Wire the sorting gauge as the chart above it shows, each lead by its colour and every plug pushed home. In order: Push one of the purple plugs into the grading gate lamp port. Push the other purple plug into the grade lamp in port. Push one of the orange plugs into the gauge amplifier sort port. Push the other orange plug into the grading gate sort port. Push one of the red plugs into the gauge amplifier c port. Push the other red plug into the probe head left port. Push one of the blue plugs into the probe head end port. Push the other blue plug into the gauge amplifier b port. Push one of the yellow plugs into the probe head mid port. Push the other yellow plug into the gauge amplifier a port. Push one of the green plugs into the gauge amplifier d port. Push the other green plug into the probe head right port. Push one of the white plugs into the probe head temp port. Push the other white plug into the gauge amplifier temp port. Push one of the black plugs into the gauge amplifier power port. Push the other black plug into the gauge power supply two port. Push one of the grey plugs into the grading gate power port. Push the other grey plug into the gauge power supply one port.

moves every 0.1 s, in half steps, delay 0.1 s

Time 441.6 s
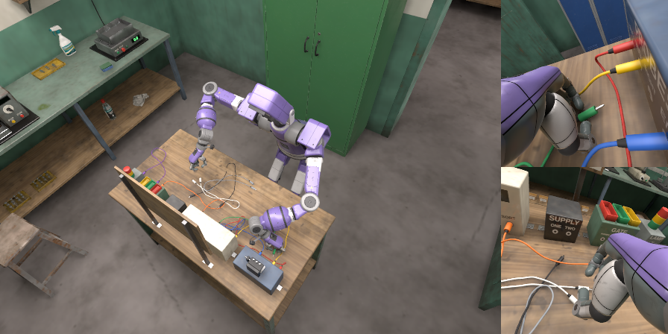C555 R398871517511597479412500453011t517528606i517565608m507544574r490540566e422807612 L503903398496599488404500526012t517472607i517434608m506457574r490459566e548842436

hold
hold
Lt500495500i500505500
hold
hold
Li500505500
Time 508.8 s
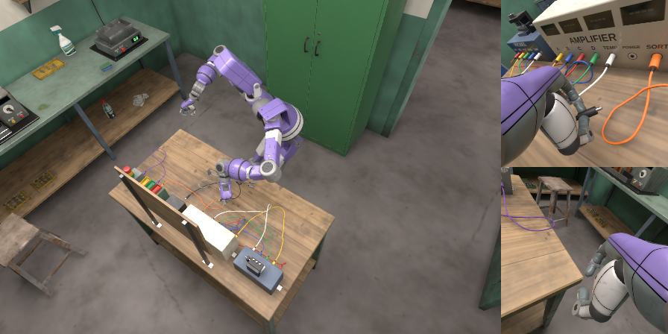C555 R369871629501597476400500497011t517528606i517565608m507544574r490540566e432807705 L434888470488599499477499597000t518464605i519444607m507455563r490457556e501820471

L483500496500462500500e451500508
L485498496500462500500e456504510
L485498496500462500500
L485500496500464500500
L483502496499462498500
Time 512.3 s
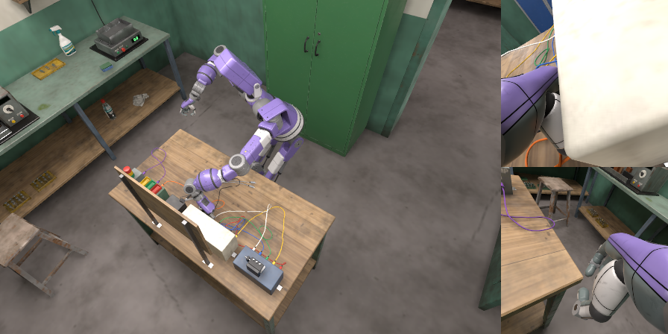C555 R369871630501597476400500497011t517528606i517565608m507544574r490540566e432807705 L411894449492599491416498554000t516463605i519444608m507455563r490457556e462827488

L485502491
L485500491
hold
hold
R493504488500510500500 L495500498t504486492i503515490
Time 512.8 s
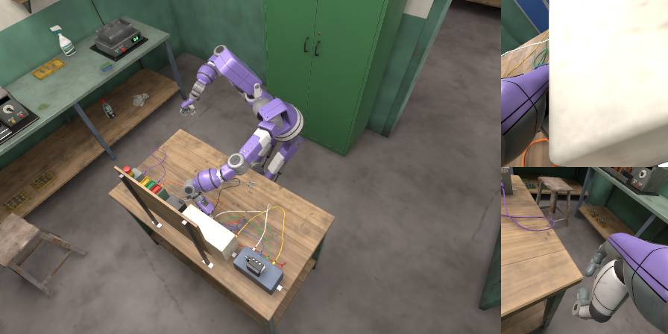C555 R369871630501597476400500497011t517528606i517565608m507544574r490540566e432807705 L410894448492599491416498554000t515463605i519444608m507455563r490457556e460827489

R488510477502518499500 L497500499t501495498i501506498
R483516466504526498500 Lt500501500i499500500
R481518460504534500500 L497500499i500499500
R481518456504538500500 Lt500502499i500499499
R481518456504536500500 L499498503t500503501i500499499
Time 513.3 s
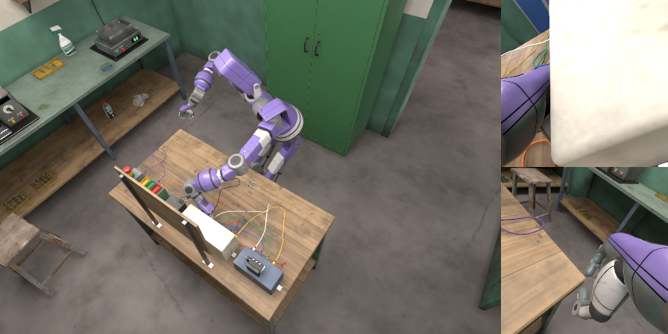C555 R366873624497598478401501515011t517528606i517565608m507544574r490540566e423814699 L410893448491599490416498554001t515464606i518442609m507455563r490457556e461827489

R480518454504536498500 L502488506t501506501i499494499m500501502r500501502
R479518457504538498500 L507476512t502508502i499494499m500501505r500501505
R481516456504538500500 L517462525t503506501i500496500m500501506r500501505
R481516456504536500500e450534424 L530452539t502501500i500499500m499500506r500501505e547470462
R483518455504536498500 L544448557500504500500m499500506r500501505
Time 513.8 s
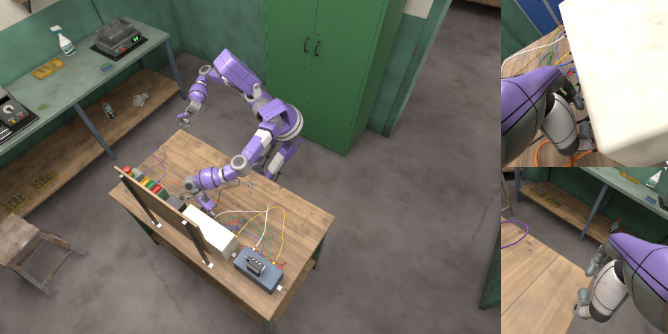C555 R360878611491598484414500551011t517528606i517565608m507544574r490540566e406826681 L412887452491599490416498554011t517472607i518436608m507456568r490458561e465824485

R482518458504536498500 L548450566500510500500t500498499m500500505r500501505
R482518458504536498500 L533462556500522500500t500499500m500500502
R481516456504536498500 L515474539500532500500m500500502
R480518454501536497500 L500482526499538498500
R480518454501536497500 L494486518499538498500
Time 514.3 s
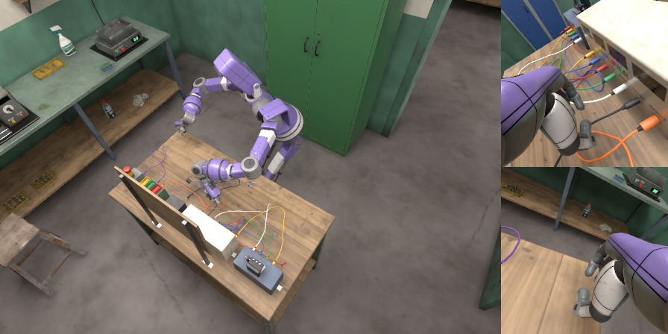C555 R355883600489599490435500576011t517528606i517565608m507544574r490540566e397834660 L420877465488599491428498569009t517470607i518436608m506456573r490459566e478819477

R482518458503536497500e486512417 L492488517498536501500
R484516457504534498500e487500419 L492488517499538503500
R484512463502530499500e490494430 L492488517499538503500
R488510472500524500500e495494448 L491490515499538503500
R494506485500512500500e496494471 L494488516499538503500
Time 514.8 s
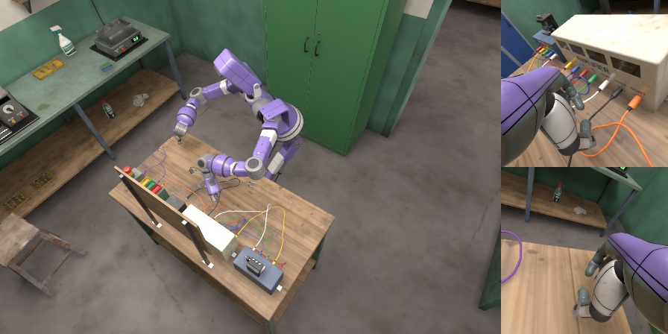C555 R351887589489599495461500592011t517528606i517565608m507544574r490540566e393837639 L417874469485599494456499590009t517470607i518436608m506456574r490459566e484816474

L497488514499538503500
R500500500500500500500 L506490513499538503500e536488489
L515492509499538503500e549488488
L528496505499536503500e562492487
L538498501501536502500e577496487
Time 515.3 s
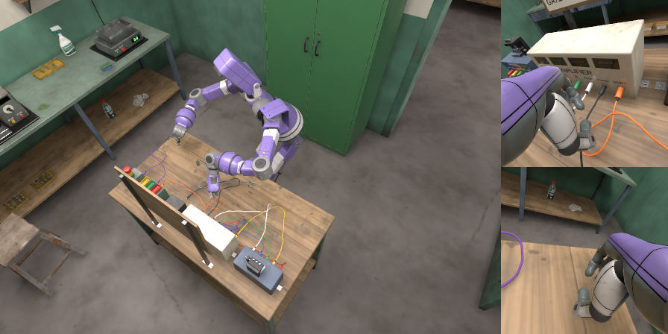C555 R350888588489599496465500594011t517528606i517565608m507544574r490540566e393836635 L419871473481598498489500599009t517470607i518436608m506456574r490459566e493814472

L546500500501538502500e585496490
L549500498502538504500e592492495
L551502498502538504500
L551498498502536504500
L551500498501536502500
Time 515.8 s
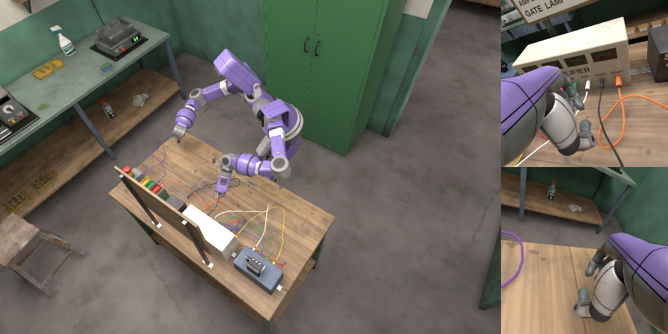C555 R350888588489599496465500594011t517528606i517565608m507544574r490540566e392836635 L431871473479598506524500597009t517470607i518436608m506456574r490459566e515812470

L551500498501538502500
L551500498502538504500
L549500498502536504500
L543500499502530504500
L532500499501524502500
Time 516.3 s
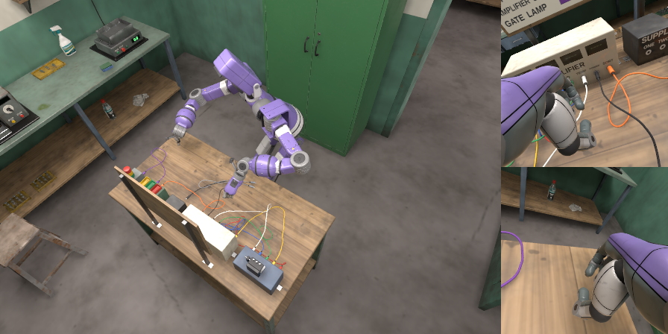C555 R350888588489599496465500594011t517528606i517565608m507544574r490540566e392836635 L444871473480597513555500583009t517470607i518436608m506456574r490459566e540812476

L518500497500514500500
L506500498
hold
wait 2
B500501501
B500504508
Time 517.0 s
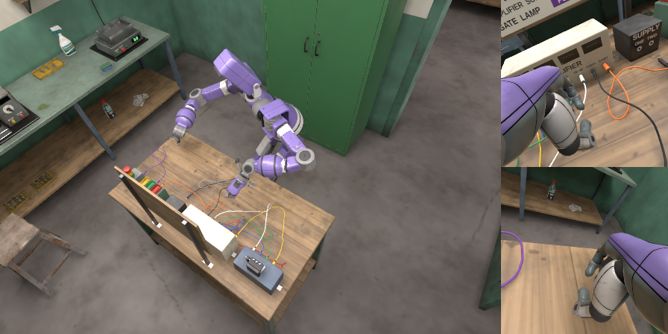C555 R350888588489599496465500594011t517528606i517565608m507544574r490540566e392836635 L448871473481597515562500578009t517470607i518436608m506456574r490459566e547811479

B501510522
B502517538
B503524552
B503529563
B503531568
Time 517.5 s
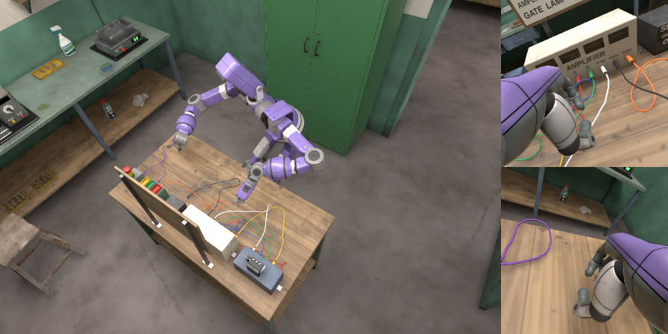C555 R354888566489599494455500589011t517528606i517565608m507544574r490540566e392836617 L463871462480597512554500584009t517470607i518436608m506456574r490459566e561811478

B503532571
B503531569
B503530566
B503525554
B502520544
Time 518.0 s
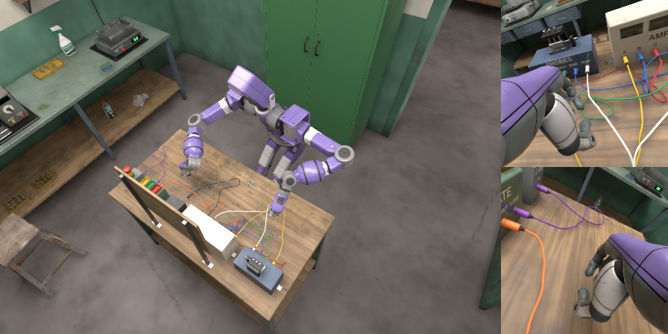C555 R375888514491599492434500575011t517528606i517565608m507544574r490540566e398836574 L506871440477597507531500595009t517470607i518436608m506456574r490459566e597811481

B501512528
L497498503500500500500 B501505513
hold
hold
hold
